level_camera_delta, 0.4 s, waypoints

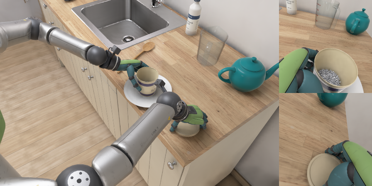R 173 705 483, -3 100 7, 93 0 36, 93, tips 14 -8 124, 21 101 126, 3 98 125, -12 97 122, -27 97 106. L 28 669 662, 57 66 -49, -64 -2 -77, 74, tips 17 -3 124, 21 -92 125, 4 -91 125, -13 -85 122, -28 -86 109. Camera 1630, 0 74 67, 100 0 0

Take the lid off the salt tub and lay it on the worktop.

R499482499500500501503t501491496i500513494m501516497r500515496l500509495 L489487510500500500520t499514499i500491500m500488500r500484500l500484495
